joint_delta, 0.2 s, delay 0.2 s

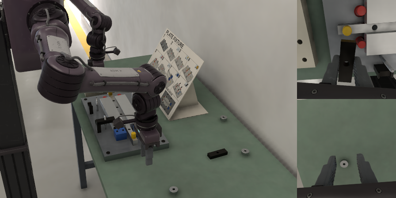R joints 98 97 -120 121 -71 -12 -68, 299 -411 167, 0 0 -100, 0 100 0, 36. L joints 71 63 -107 127 -67 -26 -40, 295 225 116, 0 0 -100, -16 -99 0, 24. Torso joints 915. Base. Camera -27 -1352 963, 29 81 -50, 94 -33 0

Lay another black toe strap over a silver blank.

R500500500501501499501500 L496377477561447443780476 B500500500
